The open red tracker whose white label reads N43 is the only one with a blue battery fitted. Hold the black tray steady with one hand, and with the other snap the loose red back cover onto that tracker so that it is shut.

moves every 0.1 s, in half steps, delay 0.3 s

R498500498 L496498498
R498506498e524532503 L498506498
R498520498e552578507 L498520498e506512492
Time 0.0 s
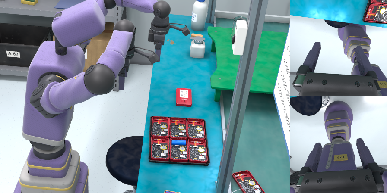C535 R492718577500600500492500400068e476682525 L523732648500600500492500400068e472686672

R500532498e562606515 L498532498e504520490
R498534498e556604521 L498532498e504526492
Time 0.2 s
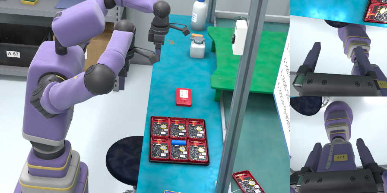C535 R492718578500600500492500400068e476682525 L523732648500600500492500400068e472686672

R496526498e534570517 L496522498e504522494
R494510500e514530508 Le504508494
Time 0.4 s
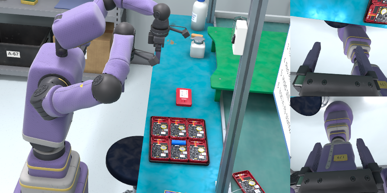C535 R492721578500600500492500400068e481689525 L523735648500600500492500400068e472687672

hold
hold
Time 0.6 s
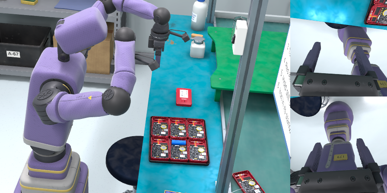C535 R492725577500600500492500400068e487701527 L523739647500600500492500400068e472690671

hold
hold
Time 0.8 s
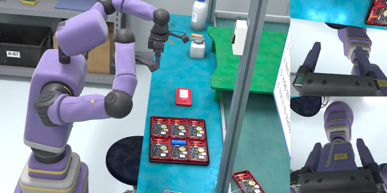C535 R492725578500600500492500400068e489704529 L523739648500600500492500400068e471691671

L498498500
L496498506500502498500
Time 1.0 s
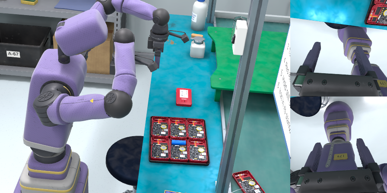C535 R492725578500600500492500400068e489704529 L523739647500600500492500400068e471691671

L495500522498506492500
L497500542496512486500
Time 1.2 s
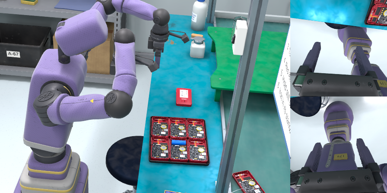C535 R492725578500600500492500400068e489704529 L523739648500600500492500400068e471691671

L497504556492518482500
L495514562493524478500e459542545
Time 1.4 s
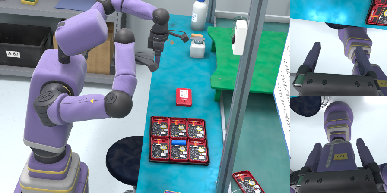C535 R492725578500600500492500400068e489704529 L523739649501600500491500400068e471691672

L493526560493530474500e455556547
L497534548493536470500e459576545
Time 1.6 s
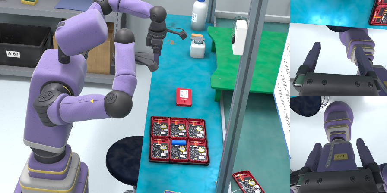C535 R492725578500600500492500400068e489704529 L523739654507600497485498401068e468694676

L503542530493542466500e467590537
L510544508495544464500e477596525
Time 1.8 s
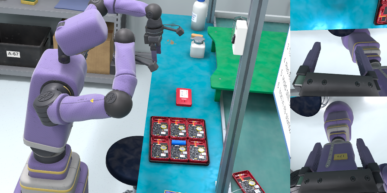C535 R492725578500600500492500400068e489704529 L523741662516598492475496403068e463699681

L516542486497546464500
Re502502504 L521534468499544464500e500584502
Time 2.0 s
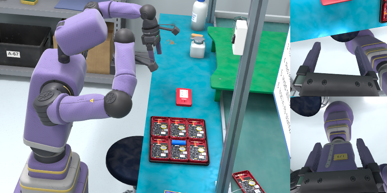C535 R492725578500600500492500400068e489704528 L523746666526595486461497408068e458708687

L519524462501538468500e506570496
L517514462501530474500e510554492
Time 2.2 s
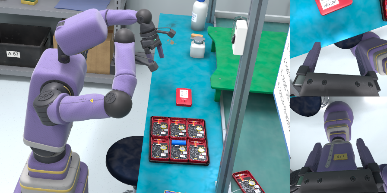C535 R492725578500600500492500400068e489704528 L525751666536591478445501416068e455719690

L511508470500520482500e510538492
L502502484500510490500
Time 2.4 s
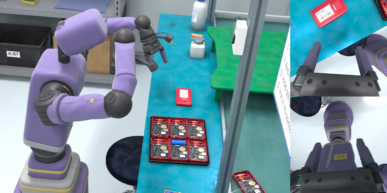C535 R492725578500600500492500400068e489704528 L528754663544585471433509426068e455729690

hold
hold
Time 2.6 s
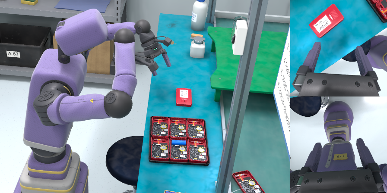C535 R492725578500600500492500400068e489704528 L530756659548581467427516434068e456735689

hold
hold
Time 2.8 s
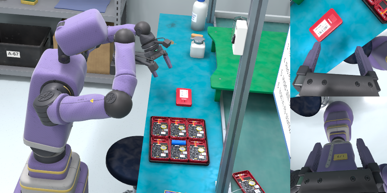C535 R492725578500600500492500400068e489704528 L530756658549580466426518436068e457738689

hold
L492498498
L490498498
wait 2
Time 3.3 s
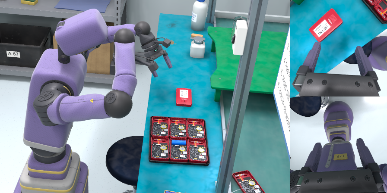C535 R492725578500600500492500400068e489704528 L530756658549580466426518435068e456738689

hold
R508522490500500496488e496506484 L506506496506510504500e522494497
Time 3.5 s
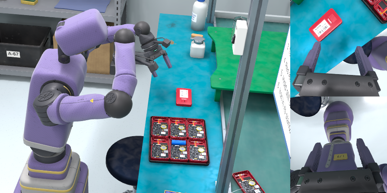C535 R492725578500600500492500400068e489704528 L530756658549580466426518435068e456738689

R522548481500498494465e487508464 L518516496514520510500
R535572473500496490500e481510456 L532524495522530515500
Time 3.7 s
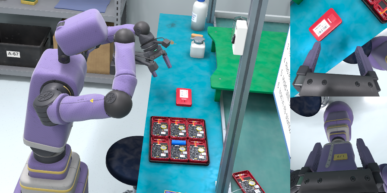C535 R492725578500600500492500400068e489704528 L530756658549580466426518435068e456738689

R543588469500498488460e483520456 L542530491528540519500
R545594465500498488463e491540462 L546532489530544519500
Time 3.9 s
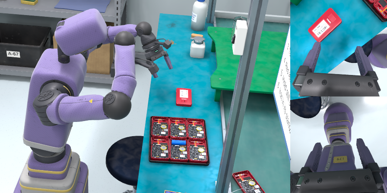C535 R494729577502600500492500400068e488704527 L531757658545582466422517440068e458738688

R545594465500496486466e495552466 L544532489530544519500
R545596467500496486500 L540536491530542521500
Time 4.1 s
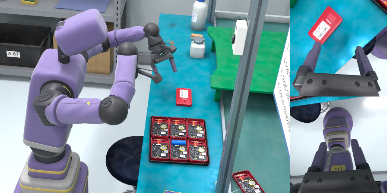C535 R498738574506600500493500400041e486705522 L536760657535588468414517452068e466740685

R543594469500496486500 L538538493530540521500
R537584473498498488500 L532536495528536517500
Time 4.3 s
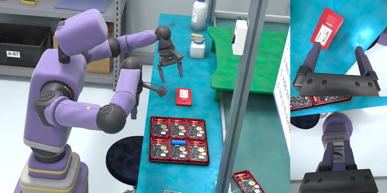C535 R502746571509600500494500400019e485709517 L540763657526592471408515465068e476742679

R529570477498498490500 L522532497524530513500
R520552484500498492500 L512526498514520508500
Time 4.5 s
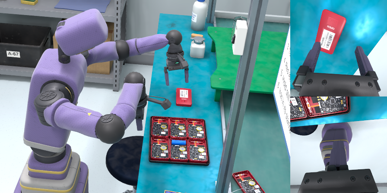C535 R508757567513599500495500400000e484715514 L545767656514597478402510482068e485741672

R512534490 L506518498506508502500
R504516494 L500510498
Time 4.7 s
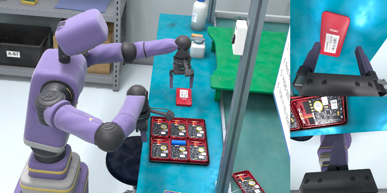C535 R513769563518598499497500400000e483721512 L550772655503599489400503500068e492738665

hold
hold
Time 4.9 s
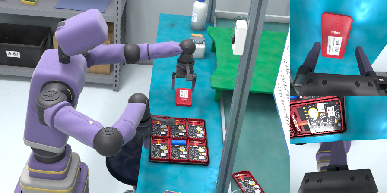C535 R515774562520598499497500400000e483724511 L551775655499600492400500506068e495737660

hold
hold
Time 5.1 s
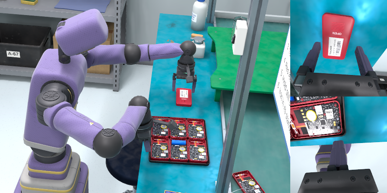C535 R516775562521598500497500400000e482726511 L552776655500600493400500506068e495737659

L496498498
L496498496
R496498500 L496498496
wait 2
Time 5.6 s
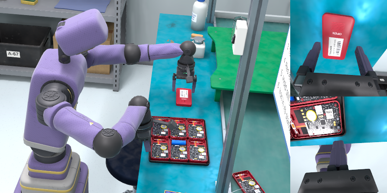C535 R516775562521598500497500400000e482726511 L552776655500600493400500506068e495737659

R498498498
R498500498 L496500498
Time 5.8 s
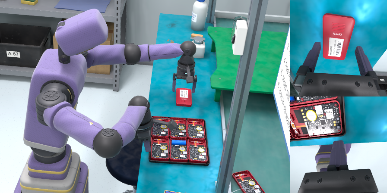C535 R516775562521598500497500400000e482726511 L552776655500600493400500506068e496737659

R498510500 L498508504
R498524502 L502520508500502500500
R498532502500502500500 L500530506
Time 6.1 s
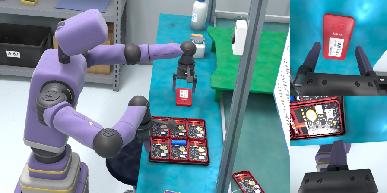C535 R516775562521598500497500400000e482725511 L552776655500600493400500506068e496737659

R498532500 L498532502
R496526500 L494526498
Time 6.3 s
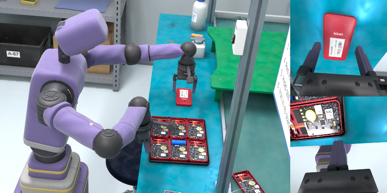C535 R516777562521598500497500400000e483726511 L553778656500600493400500506068e496737659

R496516500 L494516496
R496508500 L494506498
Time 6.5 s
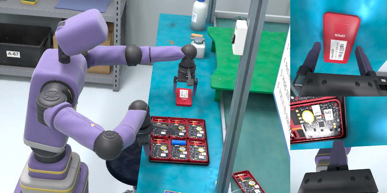C535 R516781562521598499496500400000e483728511 L553781657500600493400500507068e496737657

hold
hold
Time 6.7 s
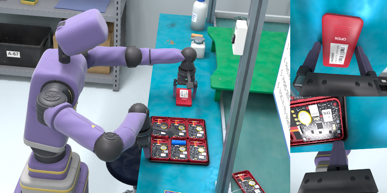C535 R516783562521598499496500400000e483729511 L553784656500600493400500507068e496739657

L494498498500500500460
L494498498500500500460
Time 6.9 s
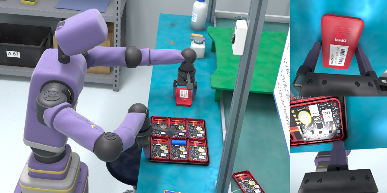C535 R516783562521598499496500400000e483730511 L553785656500600493400500507068e497739656

L494498498500500500460
L494498498500500500460
L494498498500500500490
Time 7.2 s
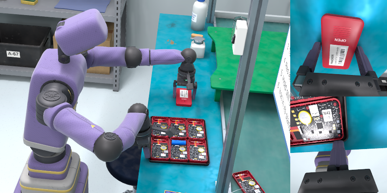C535 R516783562522598499496500400000e483730511 L553785656500600493400500507068e497739656

L494498498500500500490
L494498498500500500490
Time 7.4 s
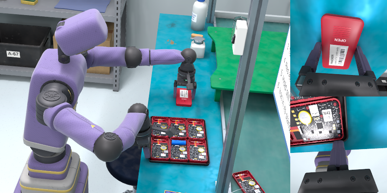C535 R516783562522598499496500400000e483730511 L553785656500600493400500507063e497739656

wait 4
L494478492
L492456482
L489446456
L488450428
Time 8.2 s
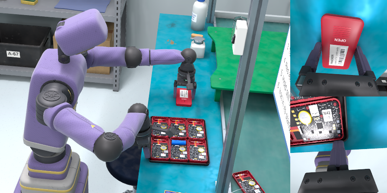C535 R516783562522598499496500400000e483730511 L553785656500600493400500507063e497739656

L486468410
L484488402500498500500
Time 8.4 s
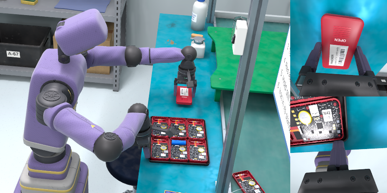C535 R516783562522598499496500400000e483730511 L553780655500600493400500507063e496738657

L482500398
L482502398
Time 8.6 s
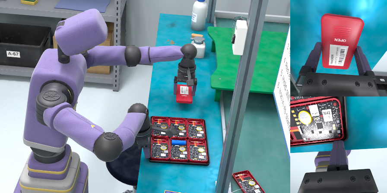C535 R516783562522598499496500400000e483730511 L552776650500600493400500507063e497738657

L484502398
L484502398
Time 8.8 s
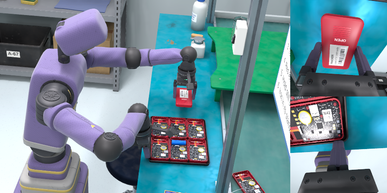C535 R516783562522598499496500400000e483730511 L551773637500600494400501506063e497740654

L484502398498498500500
L484502398
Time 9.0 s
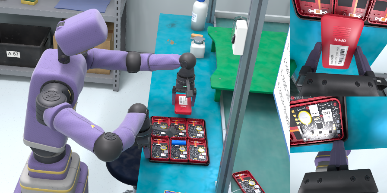C535 R516783562522598499496500400000e483730511 L549774626500600494400501506063e499742649

L484502398
L486502402
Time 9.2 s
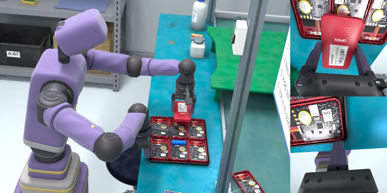C535 R516783562522598499496500400000e483730511 L548774615500600494400500506063e500742643

L486502414
L488500430500498500500
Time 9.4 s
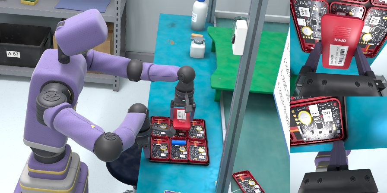C535 R516783562522598499496500400000e483730511 L546775603500600494400500505063e501743636

L491500452
L493500472
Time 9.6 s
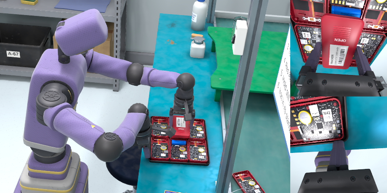C535 R516783562522598499496500400000e483730511 L545775592500600494400500505063e502742628

L494500488
L496498498
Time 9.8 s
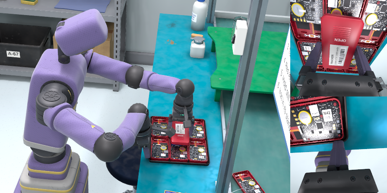C535 R516783562522598499496500400000e483730511 L544775584500600494400500504063e501740622

hold
L496498502
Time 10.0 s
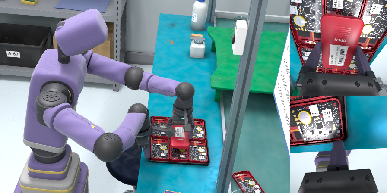C535 R516783562522598500496500400000e483730512 L544775581500600494400500504063e501739619

hold
hold
L496498504
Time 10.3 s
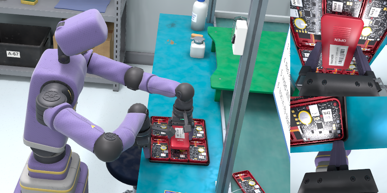C535 R516783562522598499496500400000e483730511 L544775580500600494400500504063e501739618

L496498506
hold
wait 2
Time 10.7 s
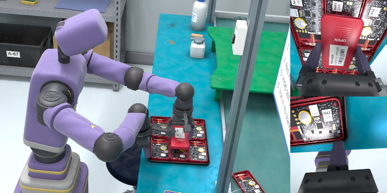C535 R516783562522598500496500400000e483730511 L544775580500600494400500504063e501739618

L496502488
L495506474500500498500
L493510468
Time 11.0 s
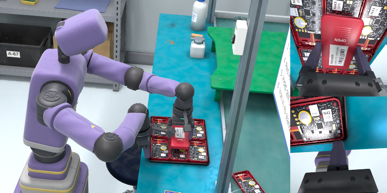C535 R516783562522598499496500400000e483730511 L544775580500600494400500504063e501739619

L493514472
L494514482
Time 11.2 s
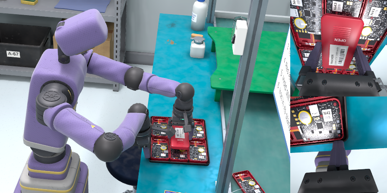C535 R516783562522598499496500400000e483730511 L544776579499600494400500504063e501739617

L494510494
L494504502
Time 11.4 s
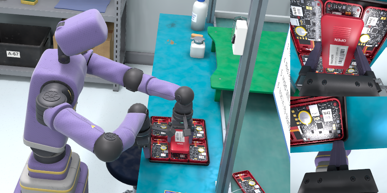C535 R516783562522598499496500400000e483730511 L543777575500600494400500504063e500738614

hold
L496500504
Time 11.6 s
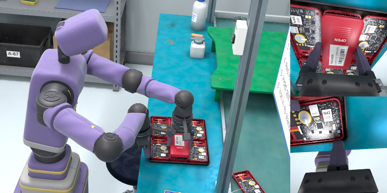C535 R516783562522598500496500400000e483730511 L543779573500600494400500504063e499738611

hold
hold
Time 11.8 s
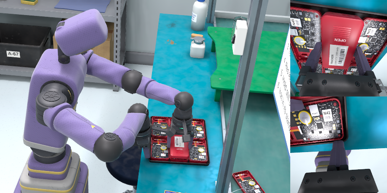C535 R516783562522598500496500400000e483730511 L543780573500600494400501504063e499738611

hold
hold
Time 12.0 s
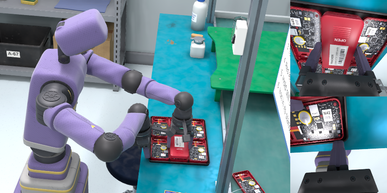C535 R516783562522598500496500400000e483730511 L543780573500600494400501504063e499738611

hold
L494498504
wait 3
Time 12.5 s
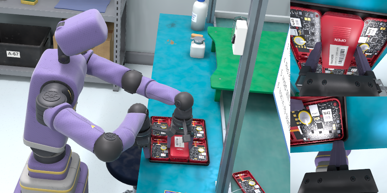C535 R516783562522598500496500400000e483730511 L543780573500600494400501504063e499738611

L494502502
L494508502
